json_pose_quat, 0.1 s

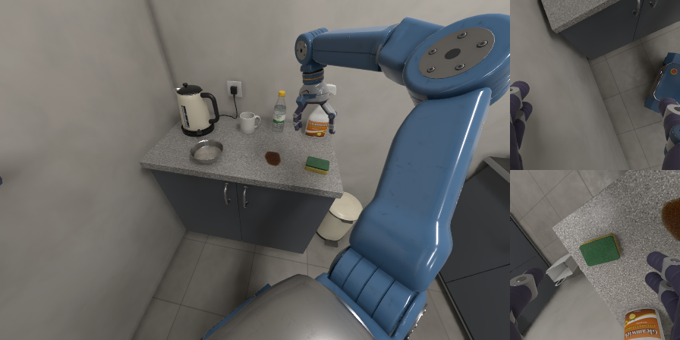R 463 -513 216, -23 -13 -96, 93 25 -26, 105, tips 0 -62 146, 12 60 147, -12 61 147. L 566 211 358, 32 -27 -91, -91 -34 -22, 126, tips 0 75 145, 12 -74 147, -12 -74 147. Camera 144 -46 529, 58 -40 -71, -56 -83 1
{"right": {"position": [0.463, -0.513, 0.216], "rotation": [0.050, -0.599, -0.789, 0.123], "gripper": 0.105, "thumb": [0.000, -0.062, 0.146], "index": [0.012, 0.060, 0.147], "middle": [-0.012, 0.061, 0.147]}, "left": {"position": [0.566, 0.211, 0.358], "rotation": [0.013, 0.791, -0.573, 0.214], "gripper": 0.126, "thumb": [0.000, 0.075, 0.145], "index": [0.012, -0.074, 0.147], "middle": [-0.012, -0.074, 0.147]}}

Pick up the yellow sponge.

{"right": {"position": [0.464, -0.521, 0.193], "rotation": [0.037, -0.692, -0.705, 0.149], "gripper": 0.106}, "left": {"rotation": [0.013, 0.791, -0.572, 0.214]}}
